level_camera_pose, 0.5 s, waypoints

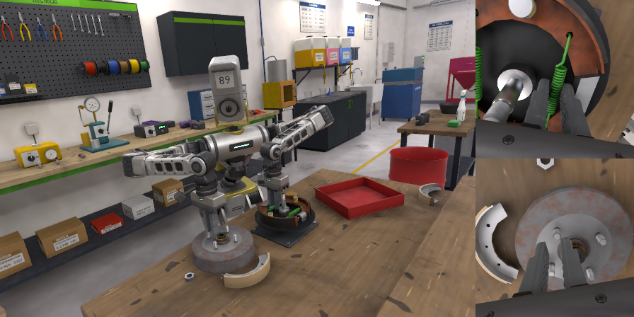R -123 444 777, 0 100 -1, -71 1 71, 16. L 89 482 975, 0 100 0, -70 0 71, 15. Base. Camera 567, -3 28 96, 99 10 0
R469611444500600499429501571016 L522620494500600500430500571015 B500500500

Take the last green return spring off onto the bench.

R469611444500600499430501571016 L522616494500600500430500571000
